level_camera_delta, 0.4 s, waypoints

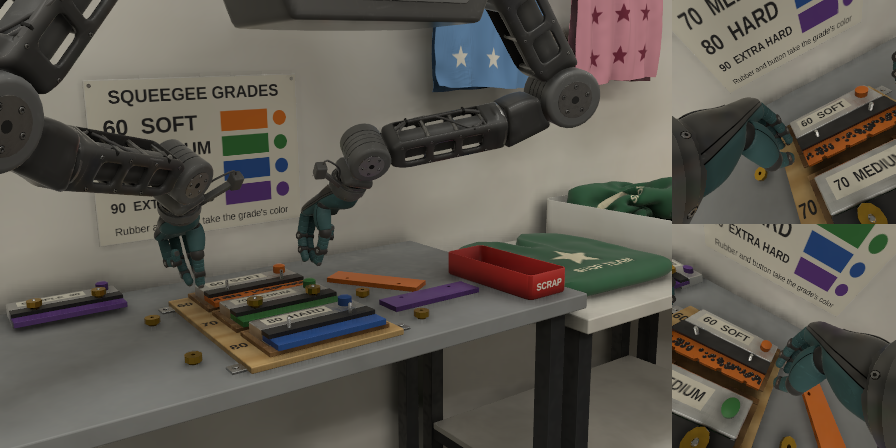R -50 317 1233, -14 99 -9, -51 0 86, 14, tips 15 32 125, 24 61 125, 6 61 125, -10 40 66. L -240 318 1119, 15 99 9, 51 0 -86, 13, tips 15 -33 124, 24 -61 125, 6 -61 126, -10 -40 66. Base. Camera 1236, -1 21 98, 100 3 0

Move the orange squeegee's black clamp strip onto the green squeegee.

R500512500t500500500i500500500m500501499r500500500 L500511500500500500499t500500499i500499500m500500500r500500499 B500500500
